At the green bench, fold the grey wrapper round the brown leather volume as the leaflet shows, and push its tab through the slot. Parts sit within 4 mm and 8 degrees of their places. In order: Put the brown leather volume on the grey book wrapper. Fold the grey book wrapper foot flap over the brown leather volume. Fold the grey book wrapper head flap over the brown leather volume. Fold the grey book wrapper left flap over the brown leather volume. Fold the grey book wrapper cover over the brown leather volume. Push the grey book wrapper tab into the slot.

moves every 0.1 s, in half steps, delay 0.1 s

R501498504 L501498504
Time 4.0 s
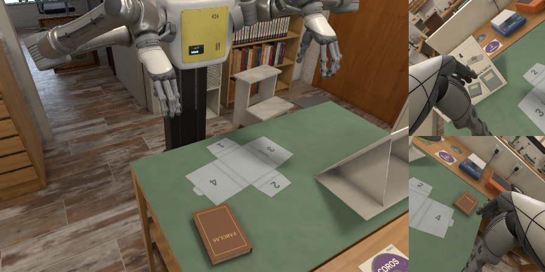C536 R474597423500600500546500411104t509490633i525612635m507613635r489613631e382576461 L583584457500600500454500589104t509510633i525388635m507387635r489387631e633550544

B501497500
B503489500
R498498501 B507477501
B511465502
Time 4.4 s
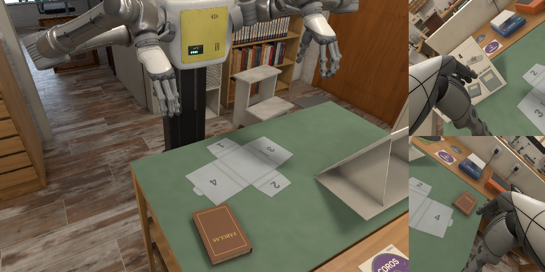C536 R473597422500600500546500411104t509490633i525612635m507613635r489613631e381576460 L582584456500600500454500589104t509510633i525388635m507387635r489387631e632550543

B514454502
B516446501
B518440502
B520436502
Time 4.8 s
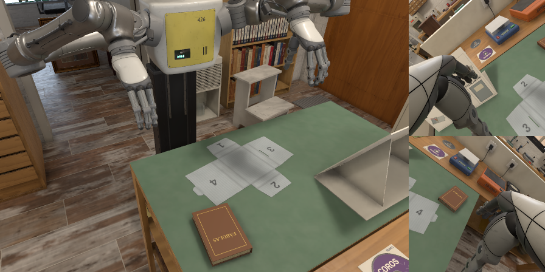C536 R458597406500600500546500411104t509490633i525612635m507613635r489613631e368576447 L567584441500600500454500589104t509510633i525388635m507387635r489387631e619550531

B520434502
B520435502
B519437502
B517443502
